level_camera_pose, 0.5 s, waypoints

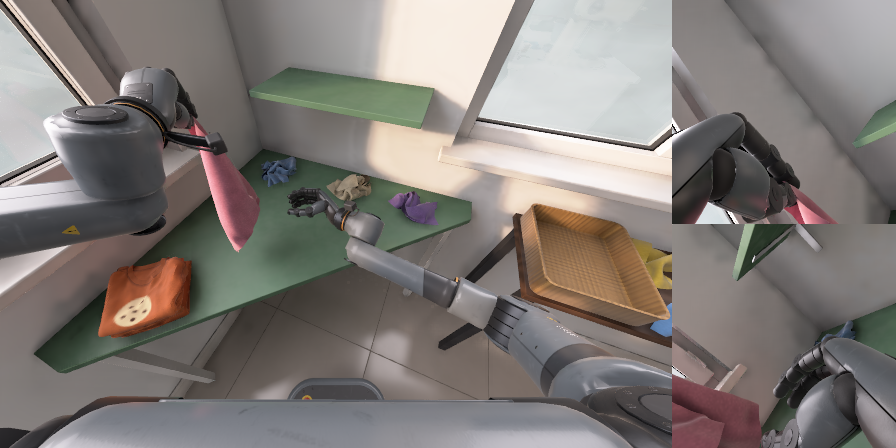R -121 455 446, -99 8 -9, -9 1 100, 33, tips 16 22 124, 26 71 125, 6 72 124, -15 72 121. L -267 188 407, -20 70 68, 20 71 -67, 0, tips 16 -43 123, 24 -52 125, 6 -49 126, -13 -47 121. Base. Head 0 50. Camera 1407, 0 77 64, 100 0 0
R470614362401508491491501600033t500500500i500500500m500500500r500500500 L433547352480570568520571433000t500500500i500500500m500500500r500500500 B500500500 E500500

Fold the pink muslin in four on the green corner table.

R468613362405508471471501596032 L433548352493570571509571430000t504472486i499519492m500511494
